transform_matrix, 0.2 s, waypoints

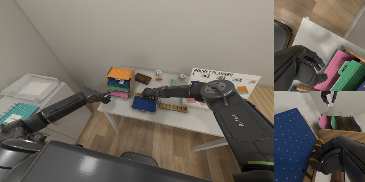R 582 34 845, 35 9 -93, 6 99 12, 5, tips 13 30 105, 21 47 105, 5 48 106, -8 36 47, -18 35 43. L 495 309 900, 88 -32 -35, 33 -12 94, 14, tips 13 -26 104, 20 -53 105, 5 -53 105, -9 -34 55, -18 -33 50. Base. Camera 128 17 1467, 61 13 -78, 20 -98 0
right matrix: -0.933 0.060 0.355 0.582 0.100 0.990 0.095 0.034 -0.346 0.124 -0.930 0.845; gripper: 0.005; thumb: 0.013 0.030 0.105; index: 0.021 0.047 0.105; middle: 0.005 0.048 0.106; ring: -0.008 0.036 0.047; little: -0.018 0.035 0.043
left matrix: 0.347 0.331 0.877 0.495 0.938 -0.125 -0.324 0.309 0.002 0.935 -0.354 0.900; gripper: 0.014; thumb: 0.013 -0.026 0.104; index: 0.020 -0.053 0.105; middle: 0.005 -0.053 0.105; ring: -0.009 -0.034 0.055; little: -0.018 -0.033 0.050
base: 0.000 0.000 0.000

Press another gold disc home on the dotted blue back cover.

right matrix: -0.933 0.060 0.355 0.582 0.100 0.990 0.095 0.032 -0.346 0.124 -0.930 0.857; gripper: 0.010; thumb: 0.013 0.028 0.105; index: 0.021 0.050 0.106; middle: 0.005 0.051 0.106; little: -0.018 0.034 0.043
left matrix: 0.347 0.332 0.877 0.495 0.938 -0.125 -0.324 0.309 0.003 0.935 -0.354 0.900; thumb: 0.013 -0.026 0.105; index: 0.020 -0.052 0.106
